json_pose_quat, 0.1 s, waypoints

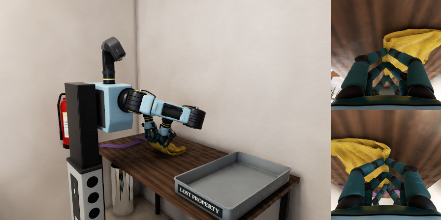R 380 -51 84, 5 26 -96, -100 0 -5, 0, tips 18 -11 129, 19 5 131, -19 5 131, -19 -5 132. L 377 55 82, 5 -26 -97, 100 0 5, 0, tips 18 12 130, 19 -3 130, -19 -5 132, -19 5 132. Base. Camera -483 -1104 562, 63 75 -18, 77 -64 0
{"right": {"position": [0.380, -0.051, 0.084], "rotation": [0.112, -0.704, 0.697, 0.075], "gripper": 0.000, "thumb": [0.018, -0.011, 0.129], "index": [0.019, 0.005, 0.131], "middle": [-0.019, 0.005, 0.131], "ring": [-0.019, -0.005, 0.132]}, "left": {"position": [0.377, 0.055, 0.082], "rotation": [0.109, 0.703, 0.699, -0.073], "gripper": 0.000, "thumb": [0.018, 0.012, 0.130], "index": [0.019, -0.003, 0.130], "middle": [-0.019, -0.005, 0.132], "ring": [-0.019, 0.005, 0.132]}, "base": [0.000, 0.000, 0.000]}

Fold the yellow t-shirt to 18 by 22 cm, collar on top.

{"right": {"position": [0.366, -0.053, 0.123], "rotation": [0.114, -0.705, 0.697, 0.070], "thumb": [0.018, 0.002, 0.124], "index": [0.019, -0.018, 0.116], "middle": [-0.019, -0.020, 0.116], "ring": [-0.019, 0.020, 0.116]}, "left": {"position": [0.370, 0.061, 0.121], "rotation": [0.112, 0.704, 0.698, -0.071], "thumb": [0.018, -0.001, 0.124], "index": [0.019, 0.017, 0.117], "middle": [-0.019, 0.021, 0.116], "ring": [-0.019, -0.021, 0.115]}}
